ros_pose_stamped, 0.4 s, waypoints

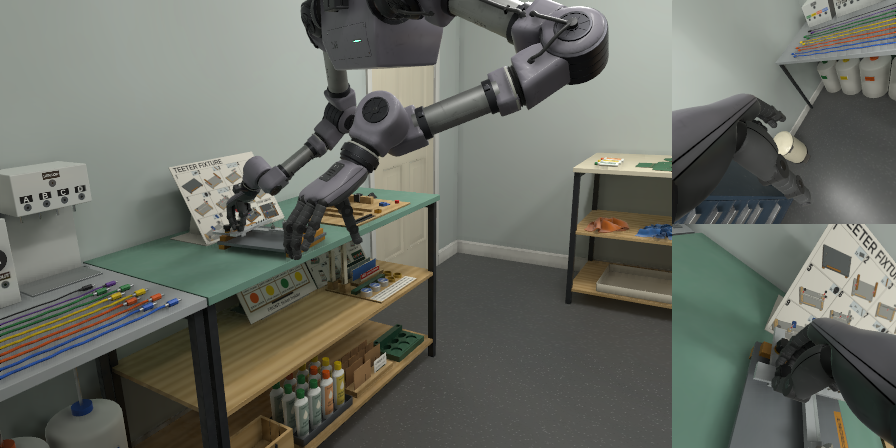R 242 -552 76, 1 1 -100, 38 -92 0, 16, tips 15 32 124, 22 61 125, 5 64 125, -12 42 56, -28 39 51. L 321 391 279, 0 0 -100, -100 0 0, 96, tips 15 12 123, 26 -105 124, 5 -106 125, -16 -106 122, -40 -102 103. Base. Camera 647 1191 541, -38 -89 -26, -91 41 -4
right_pose: {position: {x: 0.2421, y: -0.5524, z: 0.0764}, orientation: {x: -0.981, y: -0.196, z: -0.005, w: 0.003}}
right_gripper: {position: 0.0156}
right_thumb: {thumb_x: 0.0154, thumb_y: 0.0320, thumb_z: 0.1238}
right_index: {index_x: 0.0217, index_y: 0.0613, index_z: 0.1249}
right_middle: {middle_x: 0.0050, middle_y: 0.0639, middle_z: 0.1254}
right_ring: {ring_x: -0.0117, ring_y: 0.0421, ring_z: 0.0559}
right_little: {little_x: -0.0276, little_y: 0.0395, little_z: 0.0513}
left_pose: {position: {x: 0.3209, y: 0.3906, z: 0.2786}, orientation: {x: -0.707, y: 0.707, z: 0.000, w: 0.001}}
left_gripper: {position: 0.0960}
left_thumb: {thumb_x: 0.0150, thumb_y: 0.0120, thumb_z: 0.1231}
left_index: {index_x: 0.0259, index_y: -0.1054, index_z: 0.1244}
left_middle: {middle_x: 0.0050, middle_y: -0.1062, middle_z: 0.1253}
left_ring: {ring_x: -0.0161, ring_y: -0.1063, ring_z: 0.1217}
left_little: {little_x: -0.0397, little_y: -0.1020, little_z: 0.1032}
base: {forward: 0.0000, left: 0.0000, turn_left: 0.000}

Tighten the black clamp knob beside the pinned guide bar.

right_pose: {position: {x: 0.2392, y: -0.5550, z: 0.0774}, orientation: {x: -0.973, y: 0.232, z: 0.000, w: 0.002}}
right_gripper: {position: 0.0009}
right_thumb: {thumb_x: 0.0156, thumb_y: 0.0459, thumb_z: 0.1198}
right_index: {index_x: 0.0207, index_y: 0.0543, index_z: 0.1229}
right_middle: {middle_x: 0.0050, middle_y: 0.0538, middle_z: 0.1213}
right_ring: {ring_x: -0.0117, ring_y: 0.0431, ring_z: 0.0559}
right_little: {little_x: -0.0276, little_y: 0.0405, little_z: 0.0503}
left_pose: {position: {x: 0.3206, y: 0.3897, z: 0.2782}, orientation: {x: -0.707, y: 0.707, z: 0.000, w: 0.000}}
base: {forward: -0.0001, left: -0.0003, turn_left: 0.000}
